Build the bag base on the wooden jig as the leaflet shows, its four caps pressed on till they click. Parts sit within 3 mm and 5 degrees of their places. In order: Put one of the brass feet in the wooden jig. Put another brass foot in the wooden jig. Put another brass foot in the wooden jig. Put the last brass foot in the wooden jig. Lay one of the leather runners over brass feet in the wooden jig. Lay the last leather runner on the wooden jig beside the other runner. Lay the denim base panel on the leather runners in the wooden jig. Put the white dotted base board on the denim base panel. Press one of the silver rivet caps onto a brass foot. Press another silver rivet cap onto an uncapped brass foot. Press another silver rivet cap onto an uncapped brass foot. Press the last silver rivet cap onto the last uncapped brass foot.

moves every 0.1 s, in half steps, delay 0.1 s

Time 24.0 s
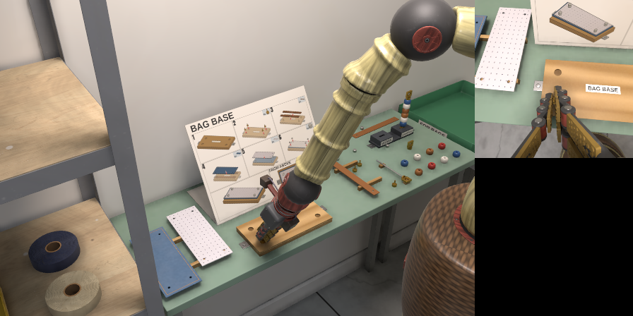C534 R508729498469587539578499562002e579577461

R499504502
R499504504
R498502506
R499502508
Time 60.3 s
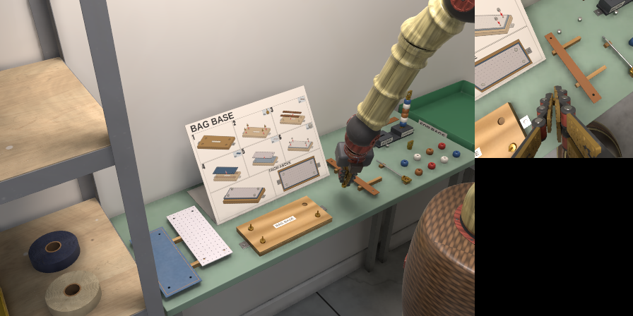C534 R565720545497588548600500507002e605568479

R405502468499474502500
R407504469499474502500
R412506473499474502500
R440518479499480502500e459520508
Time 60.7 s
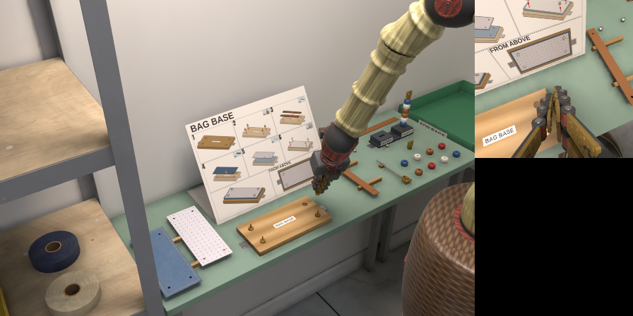C534 R546722538488588547597499526002e596570478

R466528487499488502500
R487520495
R498506499
hold
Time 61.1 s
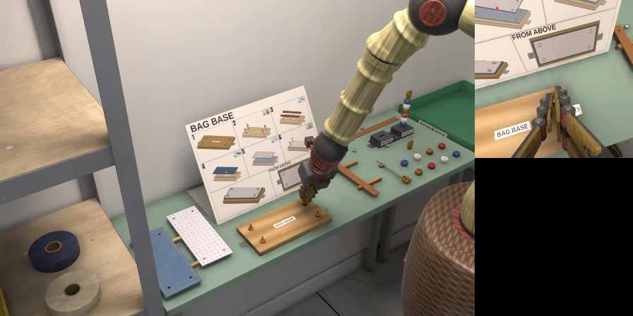C534 R541726536486588546595500531002e592573478

hold
hold
hold
hold
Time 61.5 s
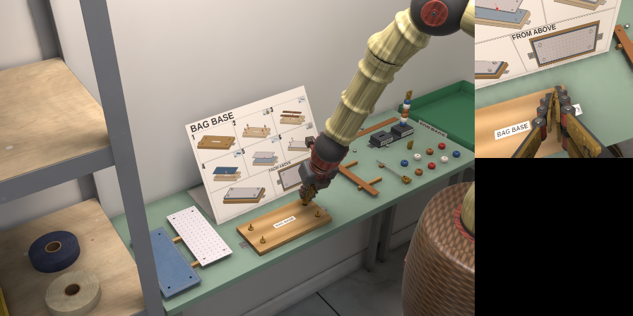C534 R541726537485588546595500531002e592573479

R503496503
hold
hold
hold
